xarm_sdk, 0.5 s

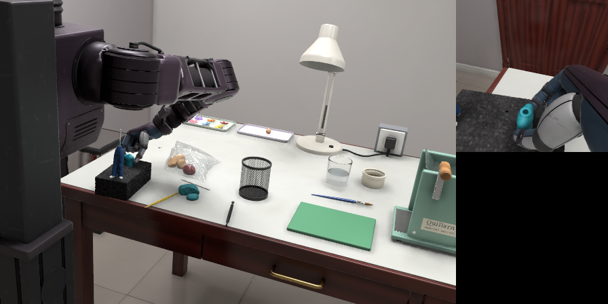R 434 56 71, -59 5 -81, 9 100 0, 15, tips 12 19 105, 12 56 106, 5 37 56, -8 35 50, -18 34 45. Camera -646 -590 585, 89 30 -36, 35 -93 8
arm.set_servo_cartesian([434.3, 55.6, 71.5, -179.9, -36.2, 175.0])
arm.set_gripper_position(154)
arm.move_thumb(11.9, 19.2, 104.6)
arm.move_index(12.3, 56.1, 105.6)
arm.move_middle(5.2, 36.6, 56.0)
arm.move_ring(-8.2, 34.5, 50.0)
arm.move_little(-17.9, 33.9, 45.2)

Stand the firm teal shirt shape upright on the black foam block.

arm.set_servo_cartesian([434.1, 55.7, 71.2, -179.9, -36.1, 175.1])
arm.set_gripper_position(272)
arm.move_thumb(12.0, 12.8, 104.7)
arm.move_index(12.4, 65.3, 105.7)
arm.move_middle(5.2, 36.6, 58.0)
arm.move_ring(-8.2, 33.5, 53.0)
arm.move_little(-17.9, 32.9, 48.2)
